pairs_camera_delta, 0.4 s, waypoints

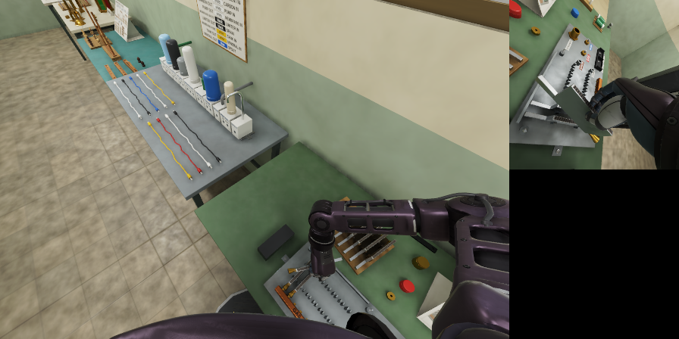R 182 284 591, -15 52 84, 30 83 -47, 4, tips 14 33 102, 18 51 104, 3 49 104, -9 34 55, -18 32 50. Base. Camera 793, 0 -59 -81

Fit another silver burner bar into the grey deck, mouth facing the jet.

position x=+8 y=+32 z=-17 rotation rx=-8.5 ry=-12.5 rz=-20.2 grip=-4 thumb thumb_x=+1 thumb_y=+11 thumb_z=-4 index index_x=+0 index_y=-5 index_z=-1 middle middle_x=+0 middle_y=-4 middle_z=-3 ring ring_x=+0 ring_y=+0 ring_z=+0 little little_x=+0 little_y=+0 little_z=+1 | base forward=+0 left=+0 turn_left=+0.0
